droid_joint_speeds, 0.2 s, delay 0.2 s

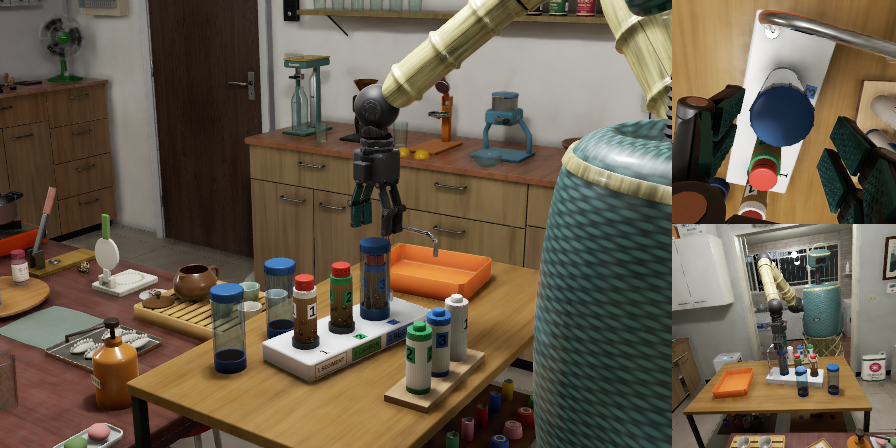R joints 143 12 23 103 149 50 120, 733 -121 1129, 0 0 -100, -100 -6 0, 73. Torso joints 710. Base. Camera -454 936 1616, 74 -60 -29, -63 -78 -1

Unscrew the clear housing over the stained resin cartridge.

[-0.09, -0.09, -0.10, 0.05, 0.03, -0.23, 0.85, 0.35, -0.005, 0.000, 0.000, 0.00]
